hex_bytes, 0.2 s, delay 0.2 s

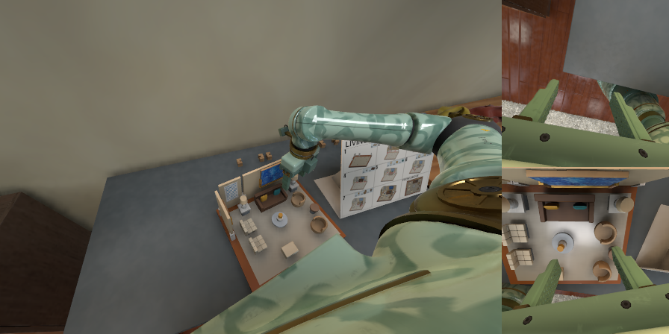R 137 452 346, 2 100 0, 75 -1 66, 70. L -433 331 11, 0 100 0, 95 1 31, 70. Base. Head -30 49. Camera 651, 0 75 66, 100 0 0

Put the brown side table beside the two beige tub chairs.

done
